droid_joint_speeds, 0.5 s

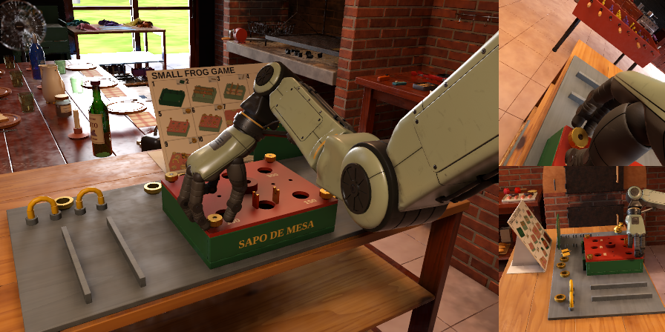R joints -3 36 66 38 -101 -85, 659 154 113, 1 0 -100, -11 99 0, 30, tips 20 32 148, 31 80 150, 8 81 150, -13 48 80. Torso joints 830. Base. Camera -43 308 522, 88 -27 -39, -28 -96 3

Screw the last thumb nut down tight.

[-0.09, 0.42, -0.80, -0.18, -0.24, -1.01, 0.74, 0.000, 0.000, 0.000, 0.000, 0.000, 0.000, 0.000, 0.000, 0.000, 0.000, 0.000, 0.000, 0.000, 0.000, 0.000, 0.000]
